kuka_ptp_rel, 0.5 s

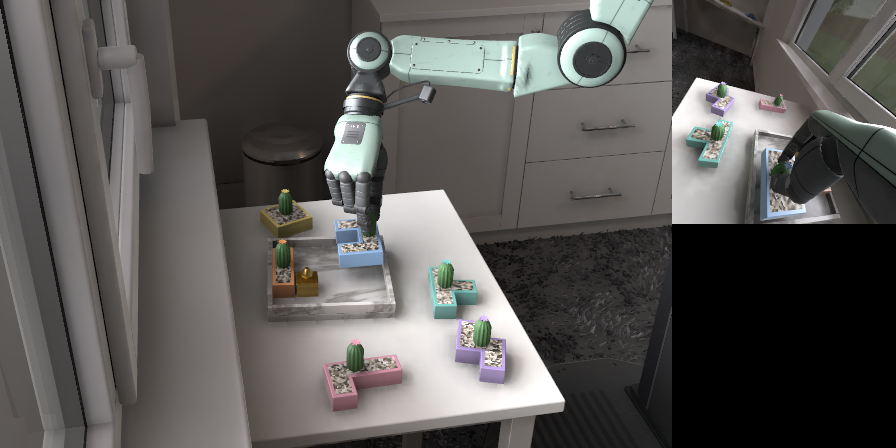R joints 20 13 77 39 -89 -76, 548 -26 102, -10 9 -99, 54 84 3, 8, tips 20 36 149, 21 72 150, 8 54 75, -13 51 67. Torso joints 753. Base. Camera 819 1171 851, -15 -84 -53, -98 18 0

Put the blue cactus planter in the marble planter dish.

PTP_REL {A1 0.13, A2 -1.62, A3 0.31, A4 0.60, A5 3.07, A6 -1.60}
GRIP(0.0)
